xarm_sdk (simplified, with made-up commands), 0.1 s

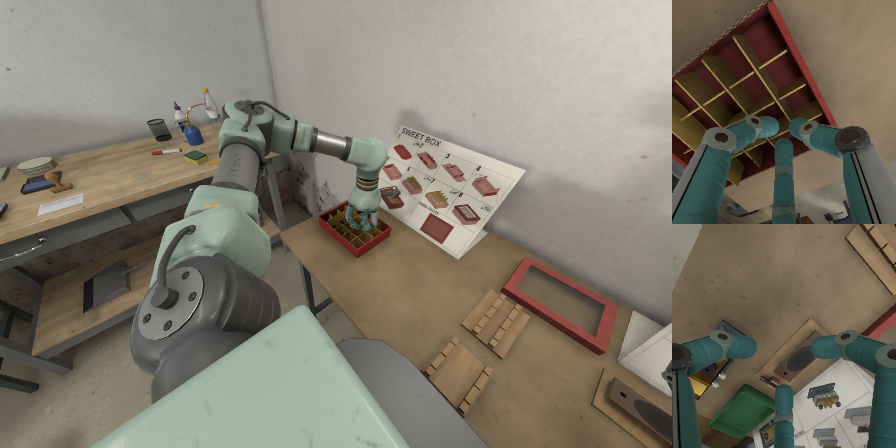R 461 -202 1040, 0 0 -100, 98 17 0, 53, tips 0 -35 136, 30 18 136, -30 17 136. L 459 421 918, -1 1 -100, 0 -100 -1, 13, tips 0 14 146, 13 -7 147, -12 -7 146. Base. Head 52 43. Camera 77 66 1410, 45 57 -69, 79 -62 0
right.set_servo_cartesian([460.8, -201.7, 1039.8, -179.9, 0.0, 100.0])
right.set_gripper_position(319)
right.move_thumb(0.0, -34.8, 136.1)
right.move_index(29.9, 17.5, 135.9)
right.move_middle(-29.8, 17.4, 135.8)
left.set_servo_cartesian([458.8, 421.1, 917.7, -179.7, 0.7, 0.0])
left.set_gripper_position(75)
left.move_thumb(0.0, 14.1, 146.4)
left.move_index(12.5, -7.0, 147.0)
left.move_middle(-12.4, -7.2, 146.5)
base.move(0.0, 0.0, 0.0)
head.move(51.8, 43.2)

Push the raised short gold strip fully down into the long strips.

right.set_servo_cartesian([460.7, -202.0, 1039.7, -179.9, 0.0, 100.0])
right.move_index(29.9, 17.3, 136.0)
right.move_middle(-29.8, 17.5, 135.7)
left.set_servo_cartesian([458.9, 466.2, 931.0, -180.0, 0.4, 0.5])
left.set_gripper_position(131)
left.move_thumb(0.0, 19.0, 146.4)
left.move_index(16.4, -9.9, 146.0)
left.move_middle(-16.3, -9.1, 146.4)
base.move(0.0, -0.1, 0.0)
